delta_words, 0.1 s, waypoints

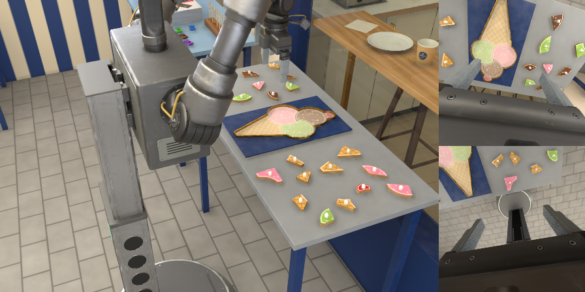R 143 660 1236, 0 100 0, 36 0 -93, 110. L 147 763 1615, 0 100 0, -36 0 93, 110. Base. Camera 1945, -2 61 80, 100 3 0

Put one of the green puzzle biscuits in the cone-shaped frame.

R near 2 L right 1 down 1 tipaway 0 B500500383
